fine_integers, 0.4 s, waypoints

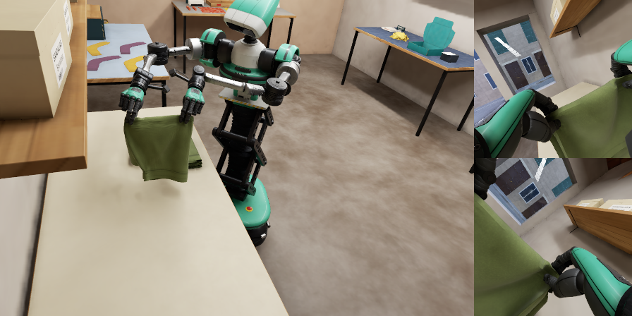R 770 -166 1121, 62 5 -79, 68 46 56, 0, tips 25 45 122, 21 62 126, 6 51 122, -10 43 56, -22 42 51. L 646 -12 1117, 55 1 -84, -71 -53 -47, 2, tips 18 -41 123, 26 -59 126, 6 -57 125, -10 -43 56, -22 -41 51. Base. Camera 1662 590 1748, -78 -28 -56, -40 91 9
76968,-16641,112129,13062,21917,5098,0,2504,4519,12173,2144,6183,12613,615,5103,12247,-974,4297,5584,-2202,4180,5095,64619,-1191,111670,-24225,13335,-7142,182,1789,-4111,12272,2612,-5862,12589,565,-5723,12483,-1003,-4262,5573,-2167,-4137,5079,0,0,0

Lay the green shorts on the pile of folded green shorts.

77028,-16609,112174,13081,21902,5098,0,2217,8004,9920,1945,3471,11398,465,3792,11351,-983,4315,5563,-2164,4169,5118,64611,-1115,111698,-24234,13311,-7146,0,2162,-7985,9877,1937,-3493,11448,505,-3713,11357,-1016,-4287,5542,-2122,-4136,5077,-859,-2744,583
